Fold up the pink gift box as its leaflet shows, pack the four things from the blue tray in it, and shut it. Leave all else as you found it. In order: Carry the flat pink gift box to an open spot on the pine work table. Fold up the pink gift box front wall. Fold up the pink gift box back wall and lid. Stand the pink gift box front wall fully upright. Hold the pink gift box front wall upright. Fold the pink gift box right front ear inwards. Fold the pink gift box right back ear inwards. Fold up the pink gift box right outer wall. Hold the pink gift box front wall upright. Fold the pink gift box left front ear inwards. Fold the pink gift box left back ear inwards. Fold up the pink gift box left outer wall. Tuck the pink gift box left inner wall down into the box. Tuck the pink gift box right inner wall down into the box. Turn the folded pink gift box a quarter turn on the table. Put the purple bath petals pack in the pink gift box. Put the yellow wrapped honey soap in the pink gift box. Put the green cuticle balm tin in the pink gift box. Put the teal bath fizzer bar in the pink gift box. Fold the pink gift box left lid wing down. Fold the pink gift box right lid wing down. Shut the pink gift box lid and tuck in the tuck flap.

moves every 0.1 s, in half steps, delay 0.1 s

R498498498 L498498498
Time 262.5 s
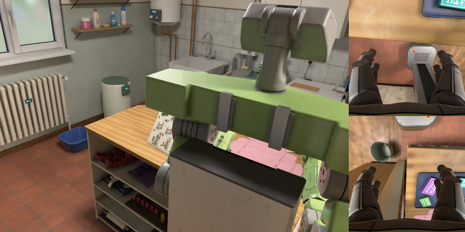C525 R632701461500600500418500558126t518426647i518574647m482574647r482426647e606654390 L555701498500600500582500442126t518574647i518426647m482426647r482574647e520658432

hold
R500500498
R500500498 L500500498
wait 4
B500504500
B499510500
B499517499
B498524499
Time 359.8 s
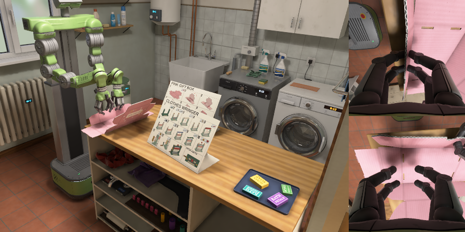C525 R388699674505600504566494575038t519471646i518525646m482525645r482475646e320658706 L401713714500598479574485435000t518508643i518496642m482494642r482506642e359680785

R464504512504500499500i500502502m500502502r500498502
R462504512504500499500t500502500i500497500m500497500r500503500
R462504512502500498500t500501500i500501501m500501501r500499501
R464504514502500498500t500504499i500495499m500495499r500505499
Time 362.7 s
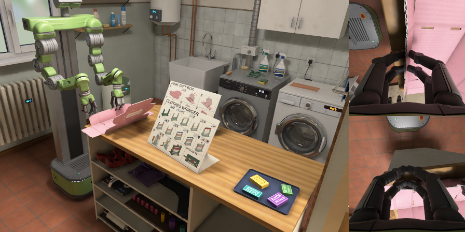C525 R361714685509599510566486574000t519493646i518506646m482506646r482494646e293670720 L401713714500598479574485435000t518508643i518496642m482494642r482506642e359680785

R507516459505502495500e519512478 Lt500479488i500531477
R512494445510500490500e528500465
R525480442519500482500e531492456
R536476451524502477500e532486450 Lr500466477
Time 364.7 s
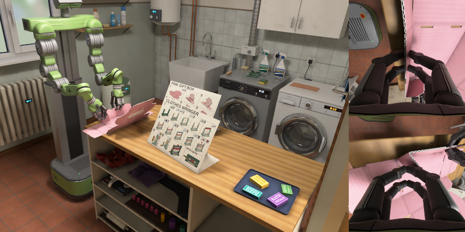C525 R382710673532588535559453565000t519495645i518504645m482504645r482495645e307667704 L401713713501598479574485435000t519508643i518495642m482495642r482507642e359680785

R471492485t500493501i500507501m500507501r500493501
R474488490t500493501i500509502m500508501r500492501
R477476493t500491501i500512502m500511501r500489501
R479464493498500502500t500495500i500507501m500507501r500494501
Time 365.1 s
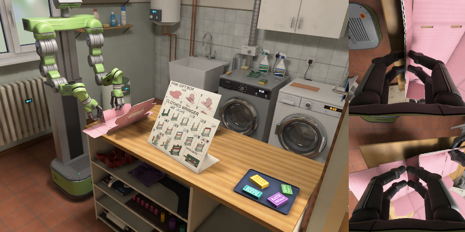C525 R377709670532588535559453565003t519490646i518508645m482509645r482491645e305666704 L401713713501598479574485435000t519508643i518495642m482495642r482507642e359680785

R483454492496500501500t500494501i500507501m500507501r500493501
R490452491495500497500t500496500i500504500
R500464482494498488500t500495500i500505500m500505500r500495500
R510482474494496482500t500497500m500503500
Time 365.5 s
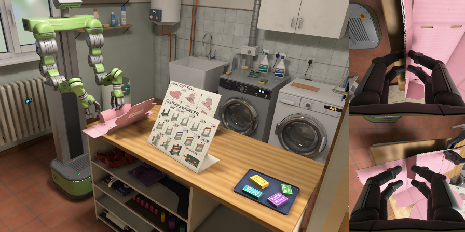C525 R374699668533589532559454567021t519481646i518518647m482518647r482482647e303663704 L401713713501598479574485435000t519508643i518495642m482495642r482507642e359680785

R517498463494494474500t500496500i500505500m500505500r500495500
R522504458493494468500i500503500m500503500r500497500
R522510456491494465500t500495500i500505500m500505500r500495500
R524510456491494465500t500497500i500503500m500503500r500497500 Lt500480489i500532476m500531479r500466476
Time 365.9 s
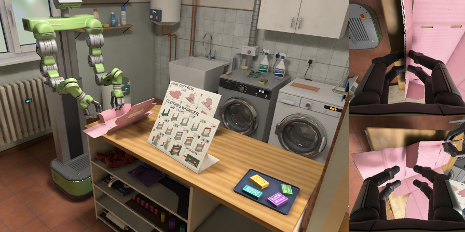C525 R377699661546583530548448570029t519477646i518522647m482523647r482477647e303666701 L401713713501598479574485435000t519508643i518495642m482495642r482507642e359680785

R524510456491496465500t500495500i500505500m500505500r500495500
R525510454491496465500t500498500i500503500m500503500r500497500
R523510454490496465500t500495500i500506500m500505500r500495500
R525510454490496465500t500498500i500503500m500503500r500497500
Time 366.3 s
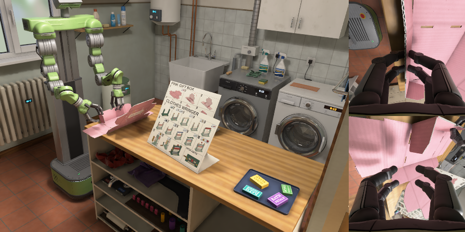C525 R384701650566570528529441576039t519472646i518528647m482528647r482472647e302671696 L401713713501598479574485435000t519508643i518495642m482495642r482507642e359680785

R527514455491496465500t500494500i500506500m500506500r500494500
R531520456493496468500t500498500i500502500m500503500r500497500
R537536463495498478500t500497500i500503500m500504500r500496500
R545546475496500489500i500502500m500502500r500498500
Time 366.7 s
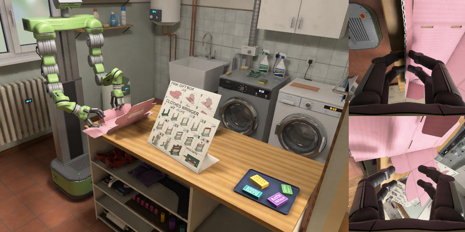C525 R390704640580554528513441579049t519467646i518532647m482533647r482467647e304672690 L401713713501598479574485435000t519508643i518495642m482495642r482507642e359680785

R548542495
R549532511
R544518524
R536506531498502502500
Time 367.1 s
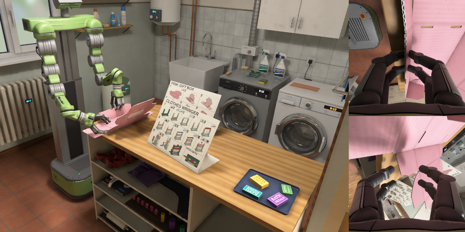C525 R399711639581552528511441580051t519466646i518534647m482534647r482466647e308671687 L401713713501598479574485435000t519508643i518495642m482495642r482507642e359680785

R508488537495504505500
R482474543490510508500
R476468552485516513500
R485466558482518516500
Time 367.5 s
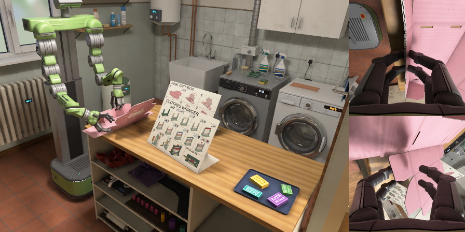C525 R400709647580557521517446582052t519465647i518534647m482534647r482466647e304675699 L401713713501598479574485435000t519508643i518495642m482495642r482507642e359680785

R498468563482518516500
R510472564484518515500
R521480562487516511500
R532488559490512510500t499501500
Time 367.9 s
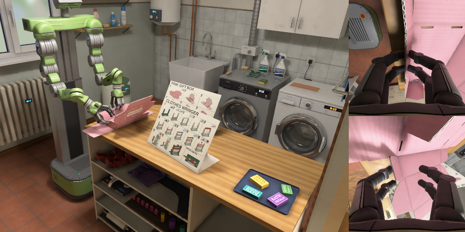C525 R400703659574567502534459585053t519465647i518534647m482534647r482466647e300677711 L401713713501598479574485435000t519508643i518495642m482494642r482507642e359680785

R542498551492508508500
R550506542492508508500
R554514535492508506500t500502500
R548516525495506505500t500501500
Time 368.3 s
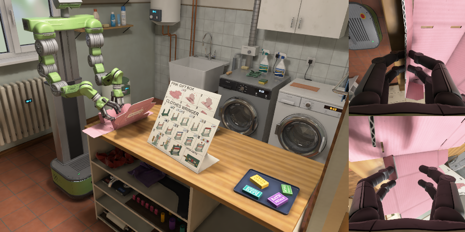C525 R409704668570571492543468584052t518465647i518534647m482534647r482465647e303676714 L401713713501598479574485435000t519508643i518495642m482494642r482507642e359680785

R518506510
R485494495502498498500t501499500
R465488484505496495500r500502500
R461488483505494495500
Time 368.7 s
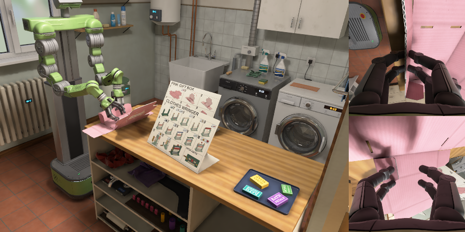C525 R412705670568572491544469584052t518466647i518534647m482534647r482465647e304676714 L401713713501598479574485435000t519508643i518495642m482494642r482507642e359680785

R465490482505494495500
R470492481505494495500
R476496480503494497500r500500499
R478498479503496497500r500499500
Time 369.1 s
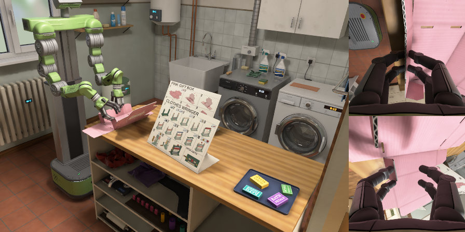C525 R404702666572570497539464585053t519465647i518534647m482534647r482466647e300677713 L401713713501598479574485435000t519508643i518495642m482494642r482507642e359680785

R479498477505496497500r500499500
R474494478505496497500
R457474480505496497500
R437458481510496502500
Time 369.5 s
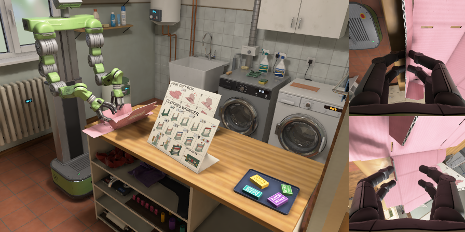C525 R400701661573568501536460585053t519465647i518534647m482534647r482465646e298676712 L401713713501598479574485435000t519508643i518495642m482494642r482507642e359680785

R412468474525496518500
R393488465540496534500
R384504459548496544500
R383512457551496546500
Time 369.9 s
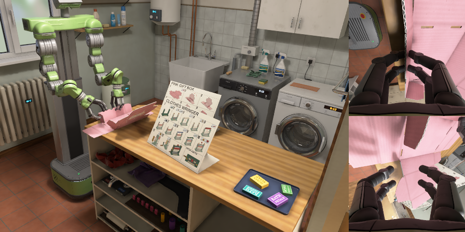C525 R383696657566574514539451578053t519465647i518534647m482534647r482465646e298672707 L401713713501598479574485435000t519508643i518495642m482494642r482507642e359680785

R392528459546498543500
R407544467537498537500
R435556479521498523500
R463556490
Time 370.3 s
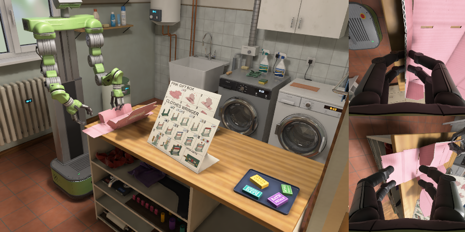C525 R361702649543581540553442562053t519465647i518534647m482534647r482465646e300661693 L401713713501598479574485435000t519508643i518495642m482494642r482507642e359680785

R486538499
Lt500481490r500466475
R500500502
hold
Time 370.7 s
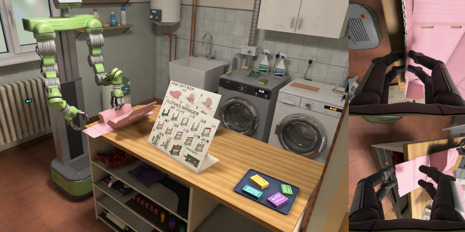C525 R356710647539581543555442560053t519465647i518534647m482534647r482465646e300663691 L401713713501598479574485435000t519508643i518496642m482495642r482507642e359680785

R502500502 L497506503e497490503
R504508501 L500496502e500486502
R506516499500498500500 L500484500e503486497
R508524502 L500474500e508490492
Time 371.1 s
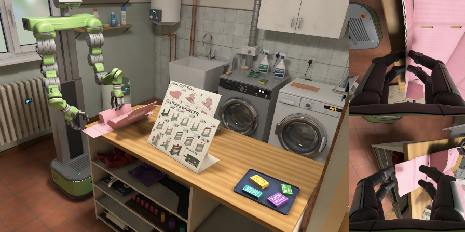C525 R356711647539582543555442560053t519465647i518534647m482534647r482465646e300662691 L401713713500598479574486435000t519509643i518496642m482495642r482507642e359678785

R508522500498498502500 L500468500e509490490
R506522499498498502500 L502468500t500480488
R509518504500498500500 L502470500
R518510519503498497500 L502480502
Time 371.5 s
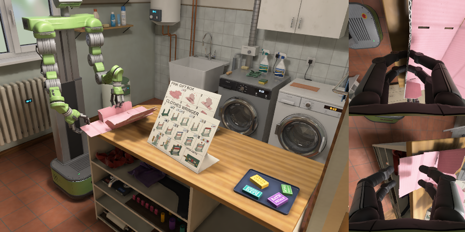C525 R358716647538582543554443562053t519465647i518534647m482534647r482465646e301664690 L401707713500598479574486435000t519509644i518496642m482495642r482507642e360676783

R527500533505500495500 L500492502
R533490536510500492500
R536478531513500489500 L499502504
R541466526513500487500 L499512504
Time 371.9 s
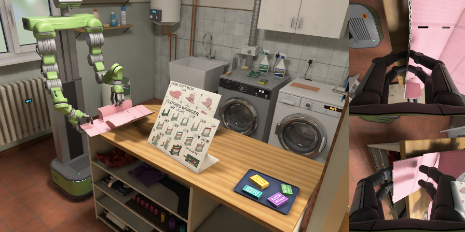C525 R363717652540579547552439559053t519465647i518534647m482534647r482465646e302665691 L402704713500598479574486435000t519509644i518496642m482495642r482507642e360675783

R546458525509500490500 L497522503
R552460526500500500500r500501500 L497528503
R556464531490500510500 L497530505
R560472532480500516500r500502500 L497530505
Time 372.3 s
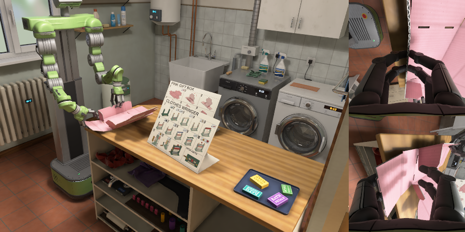C525 R374709657543575550549434557053t519465647i518534647m482534647r482464647e307662692 L401709713500598479575486435000t519509643i518496642m482495642r482507642e359677784

R562482535475500519500r500503500 L495528505
R560492534474500523500t499501500r500503500 L497518503
R554500533472500522500t499502500r500503500
R546508531472500524500r500503500
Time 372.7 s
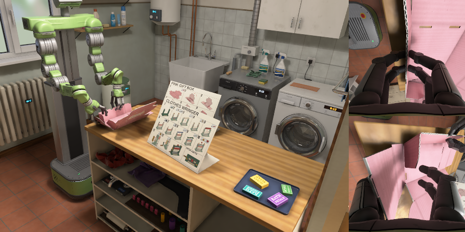C525 R385706663533586538557450565054t519464647i518534647m482534647r482465647e312660695 L401713714500598479575485435000t519508643i518496642m482495642r482507642e358678785

R540510532472500524500
R532504530472500524500t500502500
R526502529472500522500
R524500528472500522500
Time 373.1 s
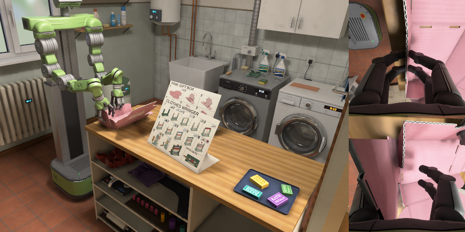C525 R393708669514598517564478574052t518465647i518534647m482534647r482466647e322658702 L401713713501598479575485435000t519508643i518496642m482495642r482507642e359679785

R521500525475500521500 Lt500480489m500529480r500465474
R505482507490500510500t501501499
R487464487503500497500
R474454471510500490500
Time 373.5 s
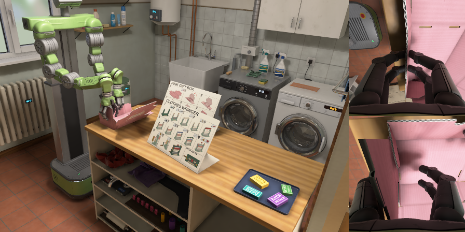C525 R396706672504600505565494576052t519466647i518534647m482534647r482465647e325656704 L401713713500598478575485435000t519508643i518496642m482495642r482507642e359679785

R468458468512500491500
R469464464510500492500t500501500
R467468464508500494500
R469456464507500495500t500500501r500500499
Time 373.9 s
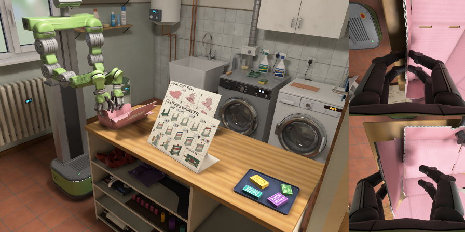C525 R391698666510599511565485575052t519466646i518534647m482534647r482466647e322654701 L401713714501598479575485435000t519508643i518496642m482495642r482507642e359679785

R470444471507500497500i500499500m500499500r500501500
R479440495t499504500i500494499m500494499r500506499
R484448525498500502500t499509498i500486497m500486497r500514497
R483480549495500505500t500517495i500475493m500476493r500525493
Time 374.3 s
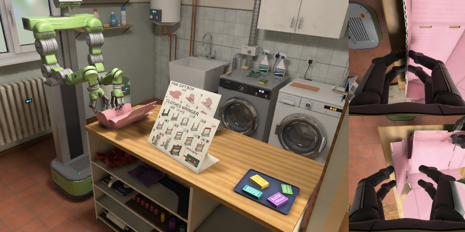C525 R385686662513598515564480574046t518468647i518531646m482531646r482470646e318647699 L401713713501598479575485435000t519508643i518496642m482495642r482507642e359679785

R480512559495500505500t500517495i500477493m500478493r500523493
R478528561497500505500t500496502i500508503m500507503r500492503
R479526555497500505500
R486518534m500515505
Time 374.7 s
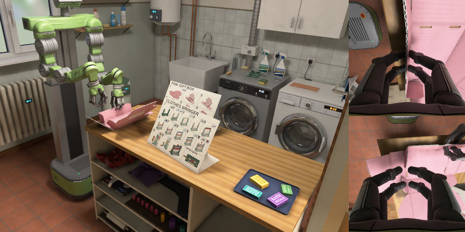C525 R380688673510599511565485575023t518478645i518517644m482518644r482483644e312650707 L401713714501598479575485435000t519508643i518496642m482495642r482507642e359679785

hold
hold
R500500500500500500500 L500500500500500500500
hold
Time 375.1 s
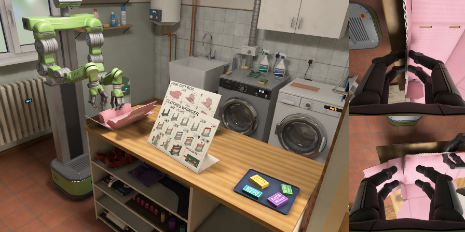C525 R379690676509599511565486575039t518472647i518528647m482527647r482473646e312651708 L401713713501598479575485435000t519508643i518496642m482495642r482507642e359679785

hold
hold
hold
R498498502 L497508503502502500500
L495512505
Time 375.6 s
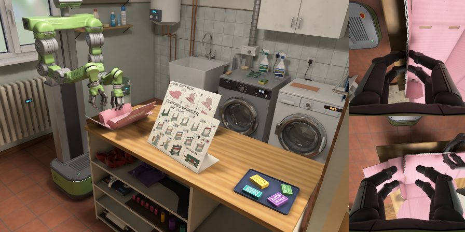C525 R379690676509599510565486575039t518472647i518528647m482527647r482473646e311651709 L401713713501598478575485435000t519508643i518496642m482495642r482507642e358679785

R498498500 L494512507
R498500500 L497512505502502502500
hold
hold
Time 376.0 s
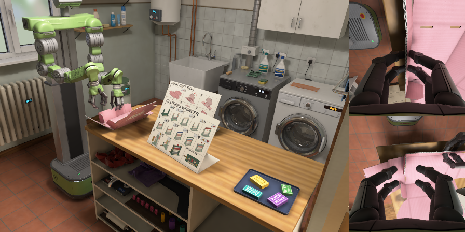C525 R379690676509599510565486575039t518472647i518528647m482527647r482473646e311651709 L401713714501598478574485435000t519508643i518496642m482495642r482507642e358679786

R498504510502524500500
R496508518504552501500
R495510523504566501500e477512519
R494510525504570501500e477520519 Le500504498
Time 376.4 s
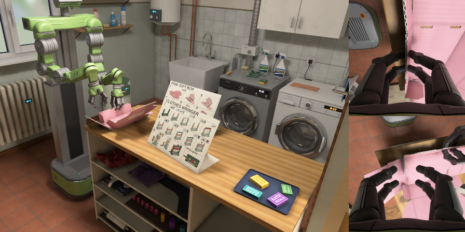C525 R379691678511599510581485557039t518472647i518528647m482527647r482473646e308652711 L401713714501598478574485435000t519508643i518496642m482495642r482507642e358679786

R497512524504570499500e479522520 Le500500500
R497512524504570499500t500501500i500499500m500499500r500501500e480520518 Le500496500
R497512524504570501500e479512520
R495510523506572501500e480510518
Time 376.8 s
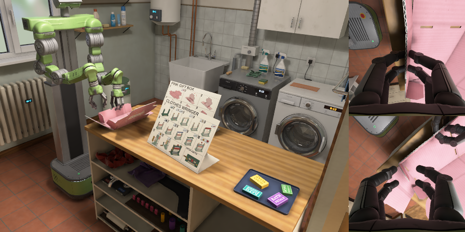C525 R378693683515599505598484510039t518473647i518527647m482527647r482473646e304656715 L401713714501598478574485435000t519508643i518496642m482495642r482507642e358678786

R495510523506572499500e482514516 Le500500500
R494512525504570499500t500501500i500499500m500499500
R499516524504568501500
R501522523504564501500e489514512 Le500500500
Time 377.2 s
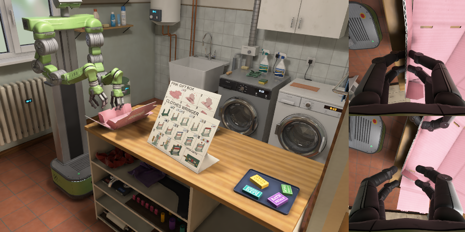C525 R377696688517599500591485460037t518474647i518527647m482526647r482474646e300657719 L401713714501598478574485435000t519508643i518496642m482495642r482507642e358678786

R508536518504546501500t500504499i500494499m500494499r500506499
R515552514502526500500t500502500i500498500m500498500r500502500
R521560509500512500500t500503499i500495499m500495499r500504499
R519558506500504498500t500508498i500489497m500489497r500510497
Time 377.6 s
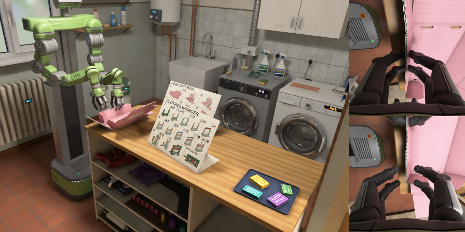C525 R379704691516599497575486436031t518476646i518523646m482523646r482477646e300662720 L401713714501598478574485435000t519508643i518496642m482495642r482507642e358678786

R514542503t500501500i500498500m500498500r500501500
R508524502t500507499i500490498m500491498r500510498
R504510501t500499502i500502502m500503502r500498502
R502504502t500503499i500495499m500495499r500504499
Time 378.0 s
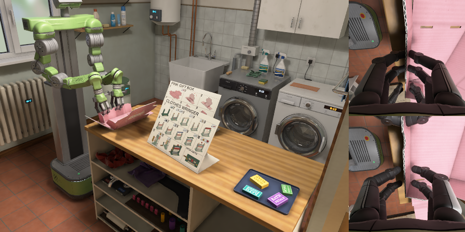C525 R382712691516599498575486435020t518481645i518517645m482517645r482482645e301664719 L401713714501598478574485435000t519508643i518496642m482495642r482507642e358678786

Rt500512496i500483493m500482493r500517494
R500502502t500503501i500499501m500498501r500502501
Rt500500502i500504503r500498503 L497510503i501531477
R502502502t501500500i500497500m500497500r500503500 L497508503t499483491i501528480m501526483r501469478
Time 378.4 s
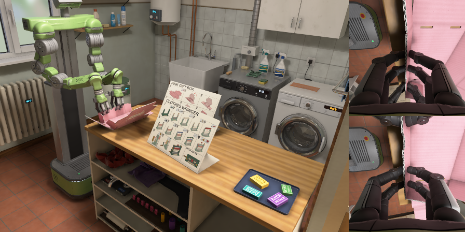C525 R382713691517599497575486435002t518489644i518508643m482508643r482491643e301664720 L401713714501598478574485435000t519508643i518496642m482495642r482507642e358678786

R502502500t500517492i500474487m500474487r500525488 L495508505t499488494i501523486m501520489r501474484
Rt500521489i500469482m500469482r500530483 L495506505t500492496i501516491m501514493r501481489
R500500500t500499501i500501501m500500501r500503500 L495506505t500497499i500506497m500505498r500493497
R500502502t500511495i500486493m500485492r500520490 L495504505t501500500i500500499m500500499r500499500
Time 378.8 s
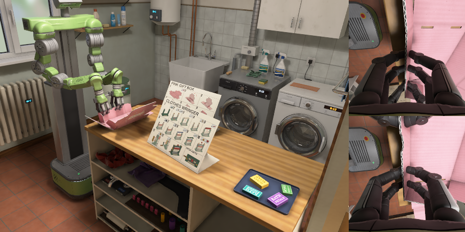C525 R382713692516599498575486435000t519491644i518504643m482505643r482492644e301664719 L400713714500598478574485435000t518509644i518496642m482494643r482507642e358678786

Rt500523487i500471481m500470480r500534477 L494504507500502500500t500501500i500499500m500499500r500501500
R500504500t500527483i500466475m500465473r500539471 L495500505t500499500i500501500m500501500r500499500
Rm500465474 L492490508500500500500t500500499i500501500m500501500r500499500
Ri500468476m500466475 L488478509t500501500i500499500m500498500r500500499
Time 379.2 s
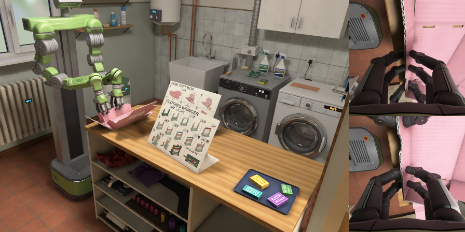C525 R382714692517599497575486435000t519491644i518504643m482505643r482492644e301665720 L400713715500598478574485434002t518511644i518494643m482493643r482510643e357678787

L485460513t500508500i500488501m500489501r500507500
Ri500468477e502498498 L482448516500498500500t500511501i500486502m500487502r500511501e498488502
L485444521502488502500t500510502i500488503m500489503r500512503
L490450526503476507500t500504502i500495503m500495503r500506503
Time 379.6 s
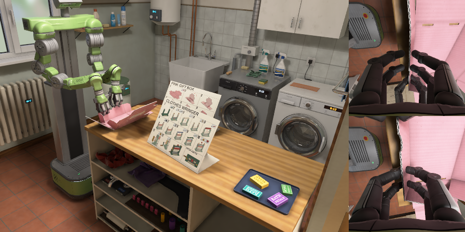C525 R383713691517599497575485436000t519491644i518504643m482505643r482493644e301664720 L397704718501598478575485436022t518521645i518483644m482483645r482519645e356676788

Re502502500 L502472529506456512500t500495500i500507499m500507499r500493499e495462511
L512496529507440514500t500499500i500500501m500501500r500499500
L518510529509432514500t500496500i500501500m500501500r500496500
L520512529507432514500t500494499i500508498m500508498r500492498
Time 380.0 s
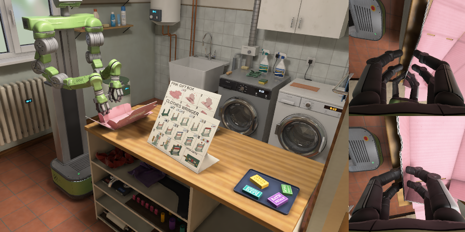C525 R383713691517599497575485436000t519491644i518504643m482505643r482493644e301664720 L398700724500598482593494465022t519521646i518483646m482483646r482520646e355670791

L520510529507432514500t500499501i500501501m500501501r500499501
R498504502 L518510529507432514500t500497501i500503501m500503501r500497501
L518510529507432514500t500497500r500498501
L518510529507432514500t500495500i500504500m500504500r500496500
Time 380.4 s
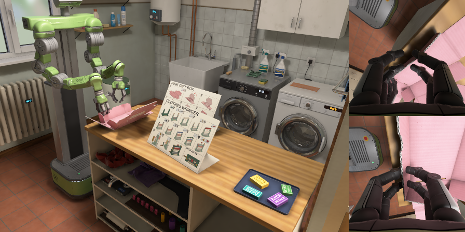C525 R383713691517599497575485435000t519491644i518504643m482505643r482493644e301664720 L401702729497599486600504507016t519518647i518486646m482486646r482517646e355667792

L518510531507432514500t500495500r500495500
L520510529507432514500t500496500i500505500m500505500r500496500
L518510529507436514500t500495500i500505500m500505500r500495500
L515508524508442512500t500495500i500505500m500505500r500495500
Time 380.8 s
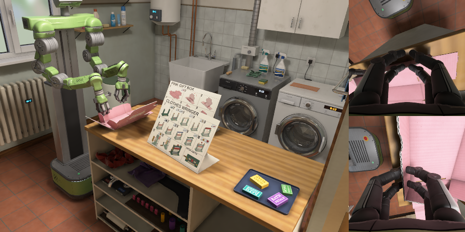C525 R383713691517599497575485436000t519491644i518504643m482505643r482493644e301664720 L406705736493599489580512559004t519511646i518491647m482491647r482511646e356663793

L509504514505464507500t500495500i500505500m500504500r500495500
L503500507t500498499i500503499m500504499r500497499
Lt500489495i500517492m500517492r500484492
Lt500494497i500509496m500509496r500491496
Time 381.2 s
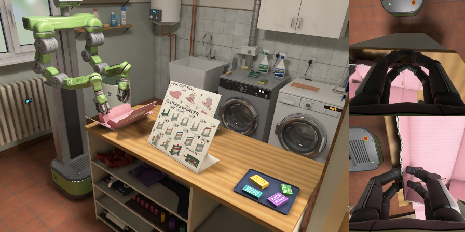C525 R383713691517599497575485436000t519491644i518504643m482505643r482493644e301664720 L407706738490599490565514575000t519507647i518494647m482494647r482507647e357662793

L498504500t500496499i500505498m500505498r500495498
L496526501500498498500i500505498
Ri500469478r500538471 L495550503498496498500t500497499i500505498
L503560507t500497498r500495498
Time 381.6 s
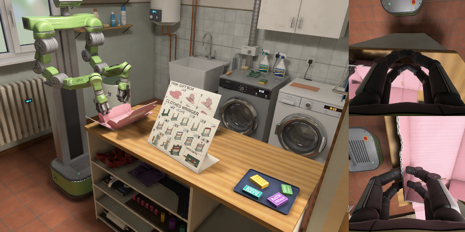C525 R383713691517599497575485436000t519491644i518504643m482505643r482493644e301664720 L407709738491599490564514575000t519507647i518494647m482495647r482507646e356665794

L517552508498496500500m500505498
L538522503495496503500i500505498
L556494498490498506500m500504498r500496498
L560480487483500513500
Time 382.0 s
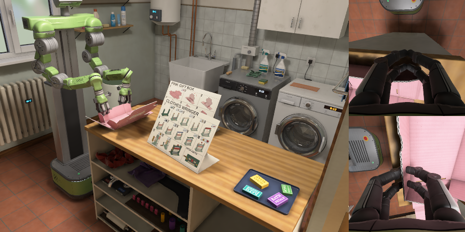C525 R383713692517598497575485435000t519492644i518504643m482505643r482492644e301664719 L412717739490599487562517576000t519507646i518494647m482495647r482507646e360667793

L555478476475500519500
Ri500466476m500467476r500539470 L542476458472500522500i500504498
L529476445475500521500m500504498
L510480437480500514500t500497499e543490475
